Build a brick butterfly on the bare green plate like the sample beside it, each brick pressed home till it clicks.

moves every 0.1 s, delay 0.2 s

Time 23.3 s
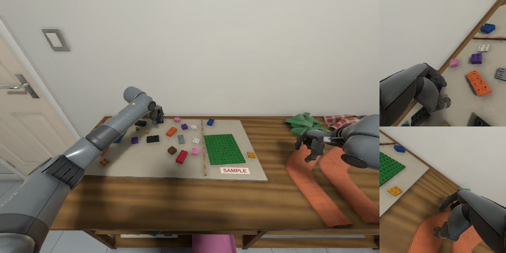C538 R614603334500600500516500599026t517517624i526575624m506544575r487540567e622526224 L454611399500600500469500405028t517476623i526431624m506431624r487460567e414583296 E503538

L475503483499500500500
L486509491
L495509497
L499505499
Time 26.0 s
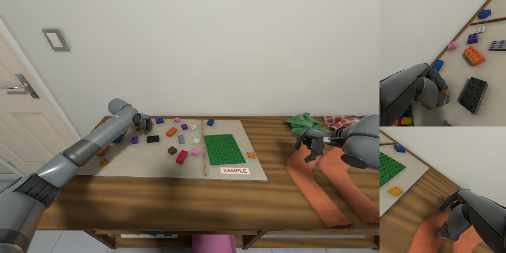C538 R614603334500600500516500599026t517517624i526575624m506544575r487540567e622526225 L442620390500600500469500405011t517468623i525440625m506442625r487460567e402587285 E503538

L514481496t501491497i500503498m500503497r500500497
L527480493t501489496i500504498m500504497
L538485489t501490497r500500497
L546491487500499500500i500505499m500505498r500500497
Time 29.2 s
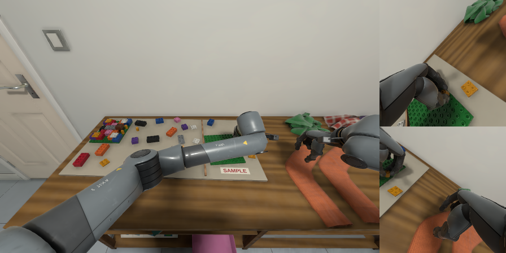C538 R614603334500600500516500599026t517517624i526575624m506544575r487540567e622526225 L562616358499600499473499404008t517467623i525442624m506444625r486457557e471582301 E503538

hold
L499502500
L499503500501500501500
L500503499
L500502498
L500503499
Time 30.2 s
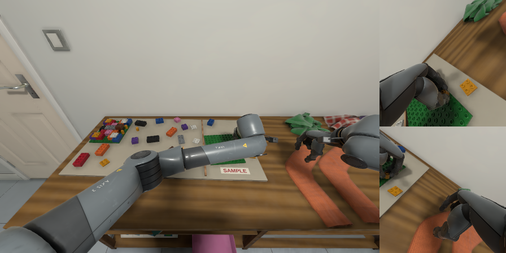C538 R614603334500600500516500599026t517517624i526575624m506544575r487540567e622526225 L561618358499600500473500404008t517467623i525442624m506444625r486457557e471583301 E503538

L500501499
hold
hold
hold
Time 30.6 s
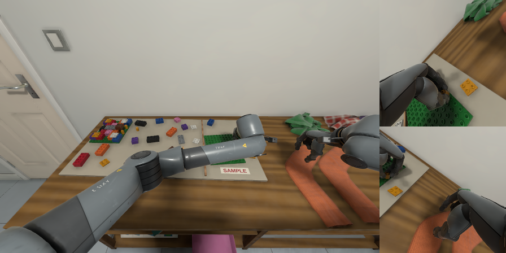C538 R614603334500600500516500599026t517517624i526575624m506544575r487540567e622526225 L561618358499600500473500404008t517467623i525442624m506444624r486457557e471583301 E503538

L500498500
L500496499
L500496498
L500498497
L500500498
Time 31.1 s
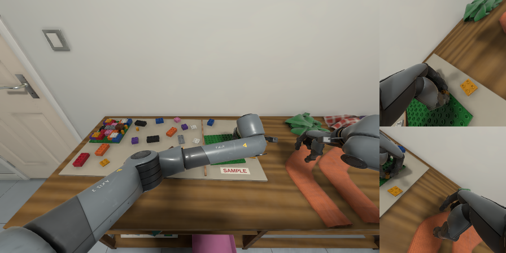C538 R614603334500600500516500599026t517517624i526575624m506544575r487540567e622526225 L561617358499600500473500404008t517467623i525442624m506444624r486457557e471582301 E503538

L500501499
L500502500
L500502500
L500502500
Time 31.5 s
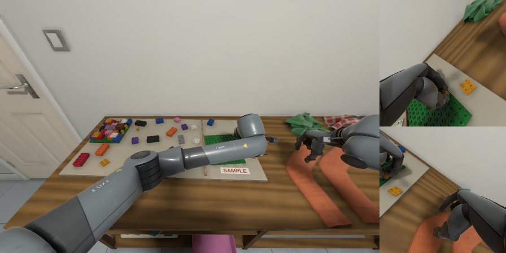C538 R614603334500600500516500599026t517517624i526575624m506544575r487540567e622526225 L561617357499600500473500404008t517467623i525442624m506444624r486457557e471583301 E503538

hold
hold
L500502500
Lt501492498i500504499
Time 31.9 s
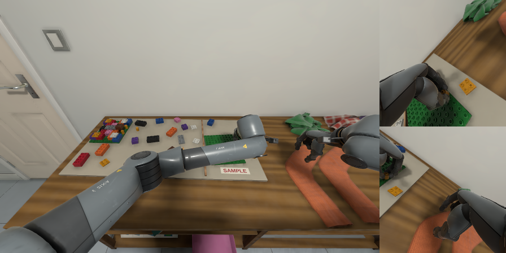C538 R614603334500600500516500599026t517517624i526575624m506544575r487540567e622526225 L561618357499600500473500404008t517467623i525442624m506444624r486457557e471583301 E503538

Lt501491498r500500499
Lt501490497m500504498
hold
L500501500
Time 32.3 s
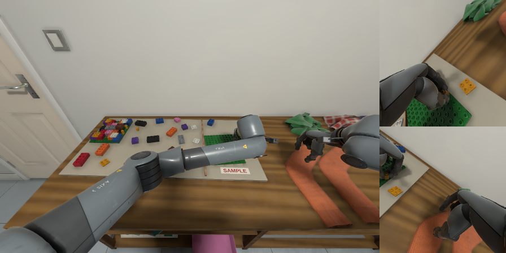C538 R614603334500600500516500599026t517517624i526575624m506544575r487540567e622526225 L561618357499600500473500404008t517467623i524442624m506444624r486457557e471583301 E503538

L500499500i500505498
L500497500
L500497499t501492498i500504498
L500498498t501494499i500503499m500503499
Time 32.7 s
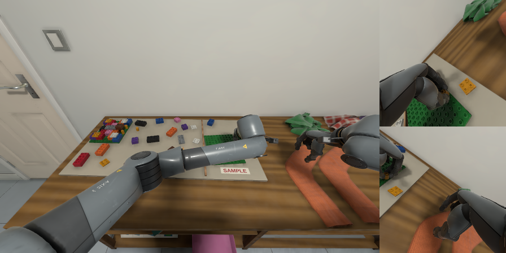C538 R614603334500600500516500599026t517517624i526575624m506544575r487540567e622526225 L561618357499600500473500404007t517466623i525442624m506444624r486457556e471583301 E503538

L500500498
L500501499r500500501
L500502500
L500502500
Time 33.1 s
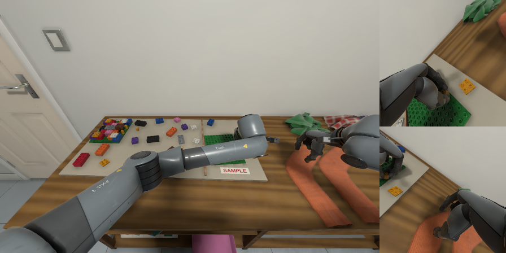C538 R614603334500600500516500599026t517517624i526575624m506544575r487540567e622526225 L562617357499600500473500404008t518467623i525441624m506444625r486457556e471583301 E503538

hold
L499501499
hold
L500502500
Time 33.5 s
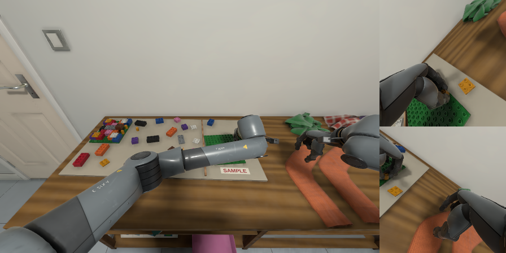C538 R614603334500600500516500599026t517517624i526575624m506544575r487540567e622526225 L562618356499600500473500404008t518467623i525441624m506443625r486457557e471583301 E503538

Lt500493498i500504499m500504498
Lt500492497i500505498
Lt500491497m500505498r500500499
hold
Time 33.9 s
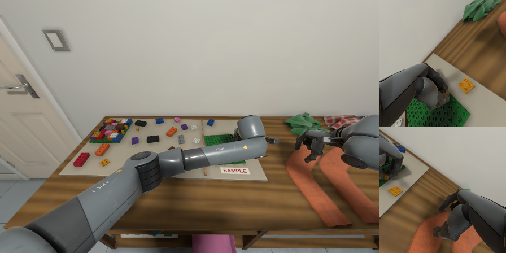C538 R614603334500600500516500599026t517517624i526575624m506544575r487540567e622526225 L562618356499600500473500404007t517467623i525442624m506444624r486457557e471583301 E503538

Li500505499
L500499500
L500497500
L500497499t500492498i500504499m500504498
L499498497t500494499i500503499m500503499
hold
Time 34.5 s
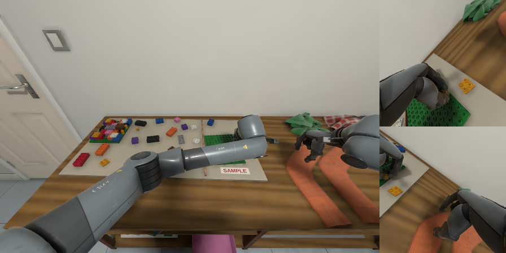C538 R614603334500600500516500599026t517517624i526575624m506544575r487540567e622526225 L561618356499600500473500404007t517467623i525442624m506444624r486457556e471583301 E503538

L500501499r500500501
L500502500
L500502500
L500502501
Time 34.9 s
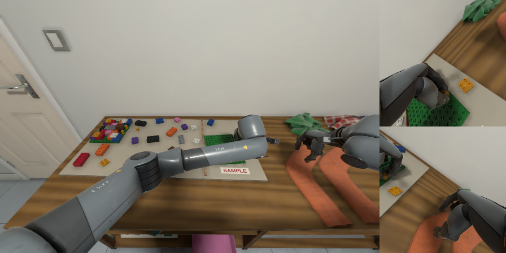C538 R614603334500600500516500599026t517517624i526575624m506544575r487540567e622526225 L561617356499600500473500404008t517467624i525442625m506443625r486457556e470583301 E503538

L500502500
hold
Lt501492498i500504499m500504498
Lt501491497m500505498
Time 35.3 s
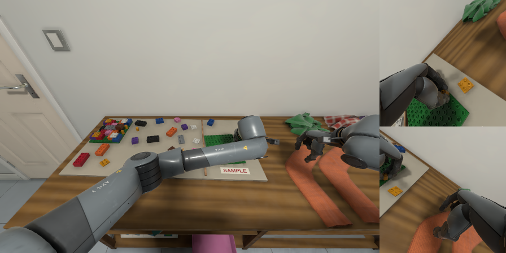C538 R614603334500600500516500599026t517517624i526575624m506544575r487540567e622526225 L562618356499600500473500404008t517467624i525442624m506444625r486457557e470584301 E503538

Lt501490497i500505499r500500499
Li500505498
hold
hold
L500499500
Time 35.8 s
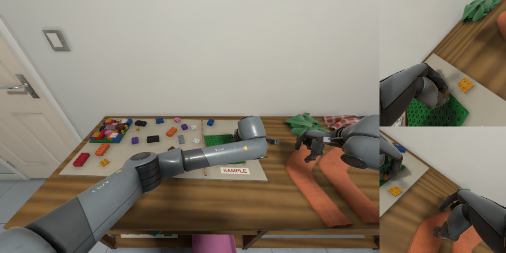C538 R614603334500600500516500599026t517517624i526575624m506544575r487540567e622526225 L562618356499600500473500404007t517466623i524442624m506444625r486457556e470584301 E503538

L500497500
L500497499t501492498i500504499m500504498
L500498497t500494498i500503499m500503498
L499500498e497498502
L499501499r500500501
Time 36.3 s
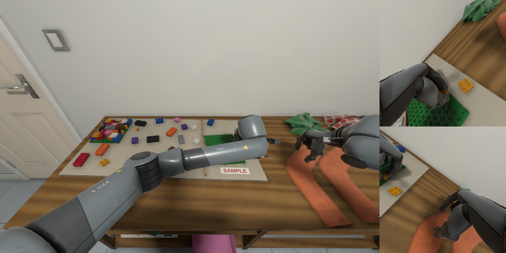C538 R614603334500600500516500599026t517517624i526575624m506544575r487540567e622526225 L562617355499600500473500404007t517466623i525442624m506444625r486457556e470583301 E503538

L500501500
L500502500
L500502500
L500502500
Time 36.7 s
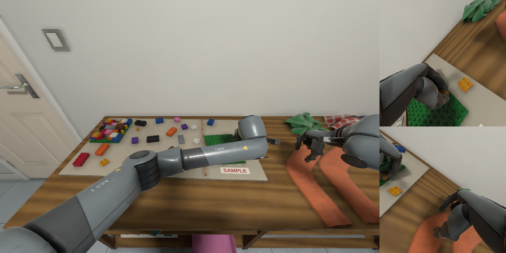C538 R614603334500600500516500599026t517517624i526575624m506544575r487540567e622526224 L561617355499600500473500404008t517467623i525442624m506443624r486457557e470583301 E503538

hold
hold
Lt501492498i500504499m500504499
Lt501491498
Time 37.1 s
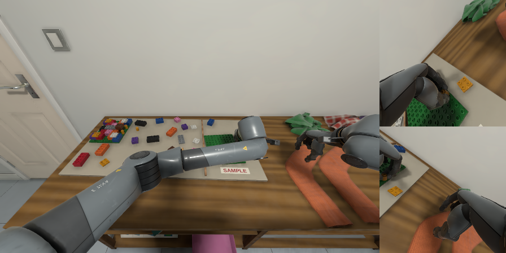C538 R614603334500600500516500599026t517517624i526575624m506544575r487540567e622526225 L562618355499600500473500404008t517467623i525442624m506444624r486457557e470583301 E503538

Lt501490497m500505498r500500499
hold
Li500505498
L500499500
L500497500
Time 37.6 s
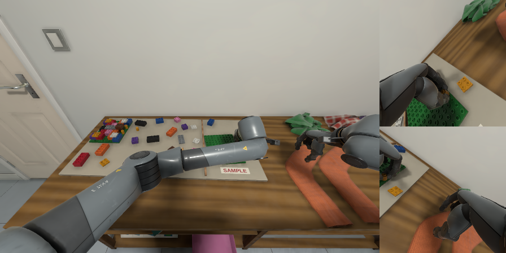C538 R614603334500600500516500599026t517517624i526575624m506544575r487540567e622526225 L562618355499600500473500404007t517466623i525442624m506444624r486457556e470583301 E503538

L500497498t501492498i500504499m500504499
L500498497t501494499i500503500m500503499
Li500503499
L500501499r500500501
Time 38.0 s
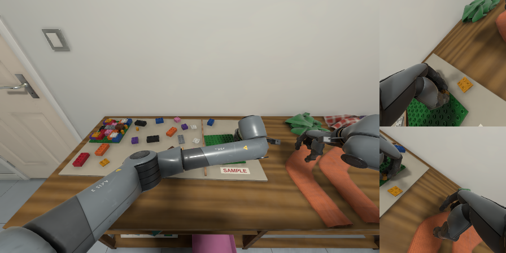C538 R614603334500600500516500599026t517517624i526575624m506544575r487540567e622526224 L562617355499600500473500404007t517466623i525442624m506444625r486457556e470583301 E503538

L500502500
L500502500
L500502500
hold
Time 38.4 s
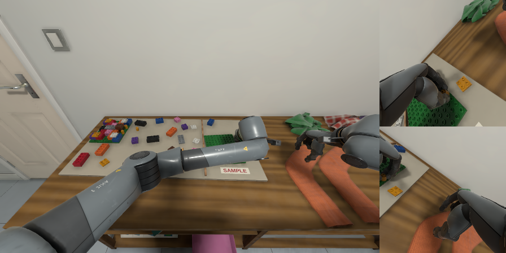C538 R614603334500600500516500599026t517517624i526575624m506544575r487540567e622526224 L562617354499600500473500404008t518467624i525441624m506444625r486457557e470583301 E503538

hold
L500502500
hold
Lt500492497i500504499m500504498
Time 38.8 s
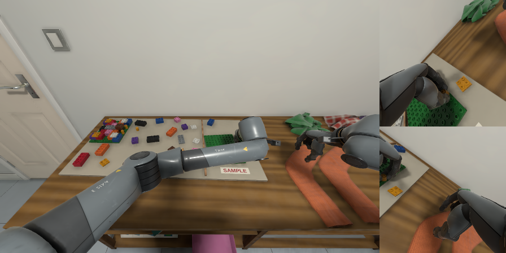C538 R614603334500600500516500599026t517517624i526575624m506544575r487540567e622526225 L562618354499600500473500404008t518467624i525441624m506444625r486457557e470583301 E503538

Lt500491497i500505499
Lm500505498r500500499
L499501500
L499498500
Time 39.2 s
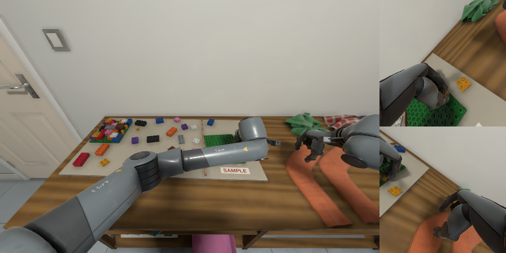C538 R614603334500600500516500599026t517517624i526575624m506544575r487540567e622526225 L562618354499600500473500404007t517466623i525441624m506444625r486457557e470583301 E503538

L499495501
L500493504t500493498m500504498
L500494508t500494499i500504499
L500497507
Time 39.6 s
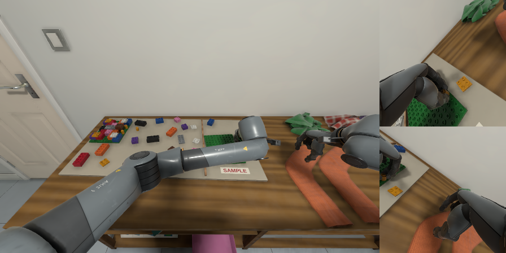C538 R614603334500600500516500599026t517517624i526575624m506544575r487540567e622526225 L561617354499600500473500404007t517466623i525442625m506444625r486457556e470583301 E503538

L499499505501501501500t500494498i500503499m500503499r500500501
hold
L500500501
hold
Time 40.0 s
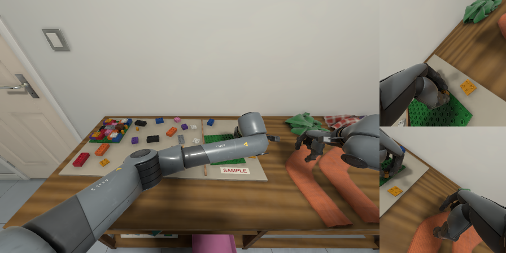C538 R614603334500600500516500599026t517517624i526575624m506544575r487540567e622526224 L561615357498600501473500404008t517467624i524442625m506444625r486457556e471582301 E503538

hold
hold
L500502500
L500504500501500499500
L500504499
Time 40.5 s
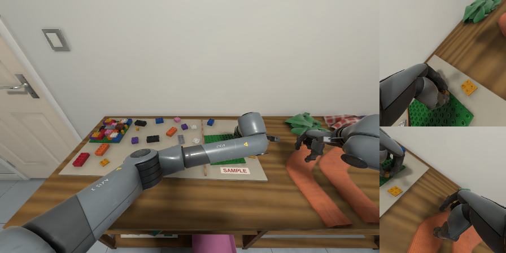C538 R614603334500600500516500599026t517517624i526575624m506544575r487540567e622526225 L561615357498600501472500404008t517467623i525442625m506443625r486457557e471581301 E503538

L500502499
L500502500
L499503501
L499503502
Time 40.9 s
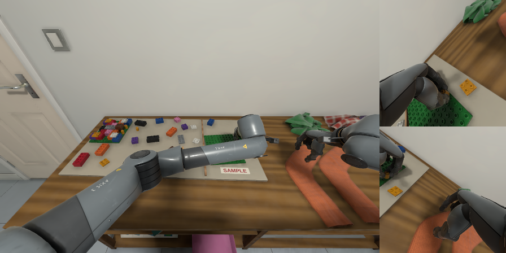C538 R614603334500600500516500599026t517517624i526575624m506544575r487540567e622526224 L562617357499600502472502404008t517467623i525442625m506443625r486457557e470582301 E503538

L499502502
hold
L500501500
hold
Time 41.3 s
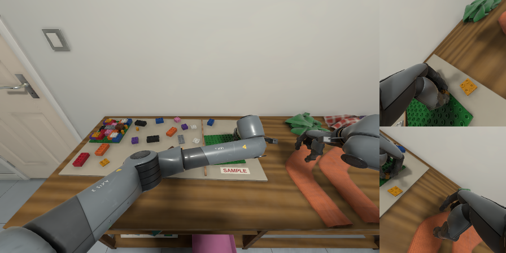C538 R614603334500600500516500599026t517517624i526575624m506544575r487540567e622526225 L561618358499600502472501404008t517467623i525442625m506444625r486457557e470583301 E503538

L500501499
hold
hold
L500504499t501493499i500504499m500504498
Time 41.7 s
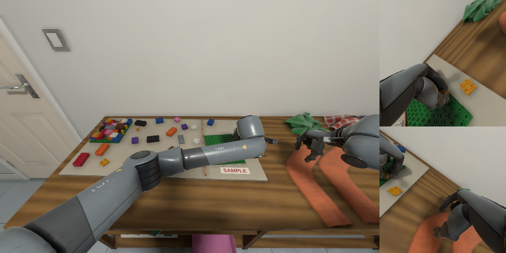C538 R614603334500600500516500599026t517517624i526575624m506544575r487540567e622526225 L561618358499600502472502404008t517467623i525442625m506444625r486457557e470583301 E503538

L500507499t501492498m500505498
L500506499t501491497i500505498
Lm500505498r500500499
L500503500
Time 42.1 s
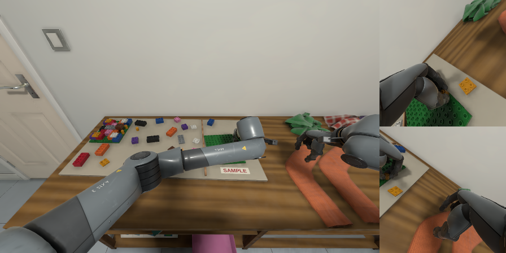C538 R614603334500600500516500599026t517517624i526575624m506544575r487540567e622526225 L561619358499600502473502404007t517467623i524442625m506444625r486457557e470583301 E503538

L500501500t501491498
hold
L500500500
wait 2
L500500500t501494498i500503499m500503498
L500499500t500498500i500501500m500501500
Lt500501500i500499500m500499500
Lt500501500i500499500m500499500
Lt500502500i500498500m500498500
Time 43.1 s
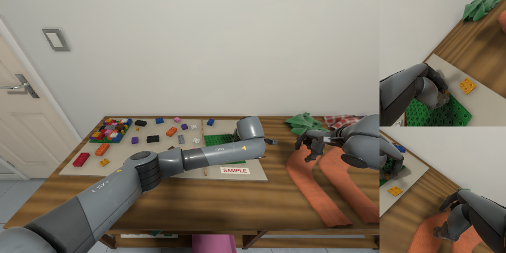C538 R614603334500600500516500599026t517517624i526575624m506544575r487540567e622526225 L561619358498600502472501404009t517467623i525441625m506443625r486457556e470583301 E503538

L500499500t500502500i500498500m500497500
Lt500503500i500497500m500496500
Lt500502500
Lt500501500i500498500m500496500r500502504
Lr500501505
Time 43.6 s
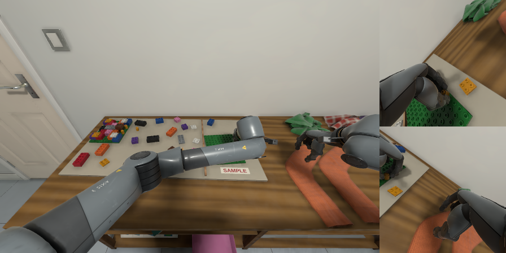C538 R614603334500600500516500599026t517517624i526575624m506544575r487540567e622526225 L561618358499600502472501404015t517470624i525438625m506439625r486457556e470583301 E503538

R499500500 L500499499i500499500r500501505
R496500501 L500493499i500499500r500501506
R492500501500501500500 L498487501r500501505
R488500502 L489483504500498500500r500501504
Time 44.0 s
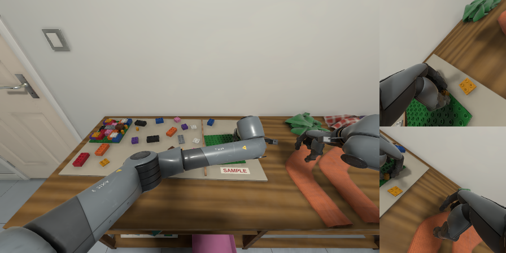C538 R614603334500600500516500599026t517517624i526575624m506544575r487540567e622526225 L561618357498600502472501404018t517471624i525437625m506436625r487458561e470583301 E503538

R485500503 L478482506500496500500t500502500i500497500m500497500r500501502
R481500504500501499500 L466487510500495500500t500505500i500495500m500495500e474500507
R478501504 L457494513500493500500r500500501e467503506
R474501505500501500500 L452498514500492500500t500503500
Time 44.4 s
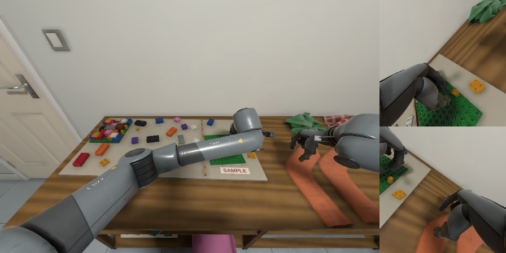C538 R608603335500600500517500598026t517517624i526575624m506544575r487540567e623527226 L555611359499600502476502403020t517472624i525435625m506435625r487460566e467582303 E503538

R471501506 L450499515499492500500
R470501506500501500500 L450499515499493500500
R467502506500502500500 L450499515500493500500
R459502507500502500500e506530527 L450499515500492500500e468503497
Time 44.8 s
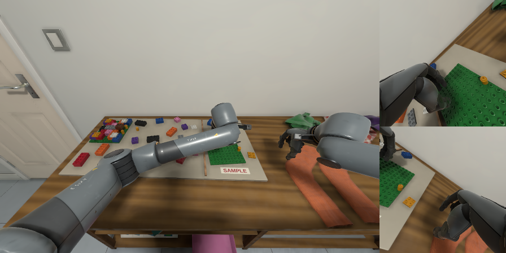C538 R597604337500600500519500598026t517517624i526575624m506544575r487540567e626533230 L534610366499600502487502401028t517475624i525431625m506431625r487460567e452584304 E503538

R451502509500502500500e504537537 L450499515499492500500e468501496
R447502511500503500500e499541544 L451500515499492500500e470501495
R446503511500503500500 L450500515500492500500e471501494
R446502511500502500500 L449500515500492500500
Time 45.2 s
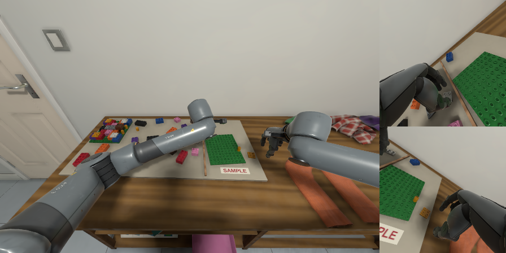C538 R578605341500600500522500598026t517517624i526575624m506544575r487540567e628546242 L512609372500600501499501400028t517475624i526431625m506431625r487460567e437587303 E503538

R446502510500502500500 L449499515500492500500
R447502509500503500500 L450499515500492501500
R446502510 L450499515499492501500
R446502511500502500500 L450499515499492500500
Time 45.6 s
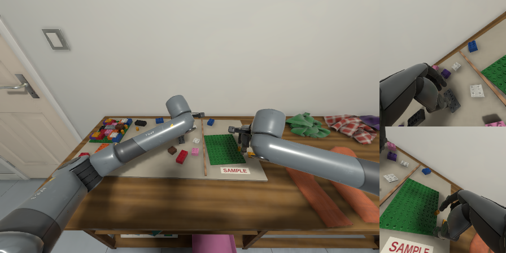C538 R554605345500600500526500597026t517517624i526575624m506544575r487540567e623563263 L490609379500600501511501401028t517475624i526431625m506431625r487460567e425587299 E503538

R446503510500503500500e461512542 L449499515500492500500e478494492
R447503510500503500500e459507537 L449499515501492500500
R449503510e458506532 L450499515500492500500
R453505508500502500500e460506526 L451499515500492500500
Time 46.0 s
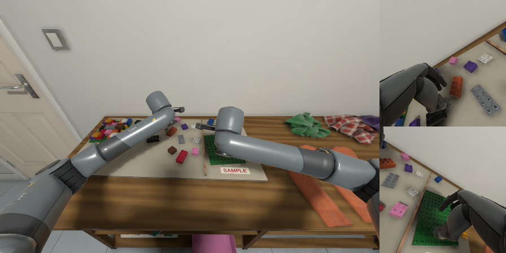C538 R531607350500600500530500595026t517517624i526575624m506544575r487540567e607571283 L468608385499600501523501403028t517475624i526431625m506431625r487460567e416586295 E503538

R460507507e464505520 L451499515500492500500
R473510505501501501500e476505511 L451499514500492500500
R485511503501501501500 L452500514500493500500
R495509501 L456502513500493500500
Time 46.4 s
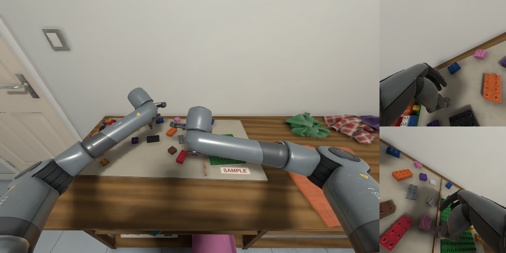C538 R514609353501600499533500595026t517517624i526575624m506544575r487540567e589573295 L449608391500600500533500406028t517475624i526431625m506431625r487460567e409583293 E503538

R499505500 L464505511500494500500
L475508507501496501500
R500501500 L486509504501498501500
L494508501500499500500
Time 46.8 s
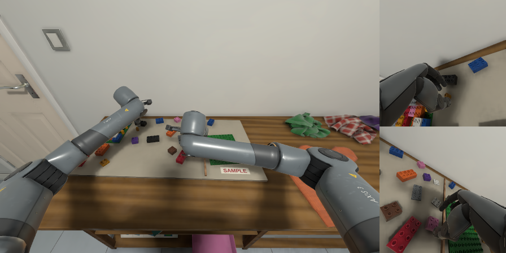C538 R509613354500600500533500594026t517517624i526575624m506544575r487540567e585575296 L428610397500600500543500410028t517475624i526431625m506431625r487460567e406581291 E503538

L499504500
R501500500 L501502500
hold
L500500500
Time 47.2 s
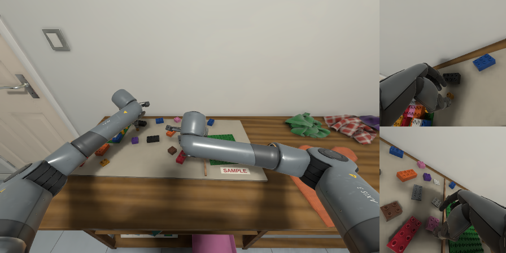C538 R509613354500600500533500594026t517517624i526575624m506544575r487540567e586575296 L426613397500600500544500410028t517475624i526431625m506431625r487460567e406582291 E503538

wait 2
R499504499
R499509498500499500500
R499513497
R499515498t500504500i500498501
